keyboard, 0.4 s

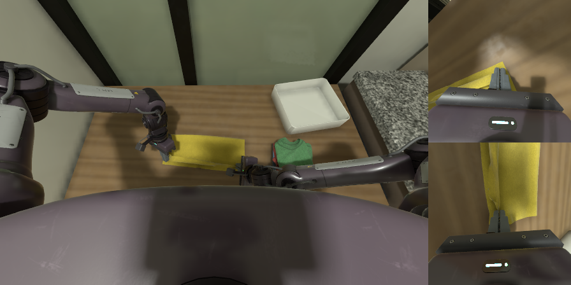R 104 700 225, -22 85 48, 8 -48 88, 2. L -210 703 263, -1 94 -34, -80 20 57, 1. Base. Head 0 64. Camera 722, 0 90 43, 100 0 0

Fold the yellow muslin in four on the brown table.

R> x1 L> x1
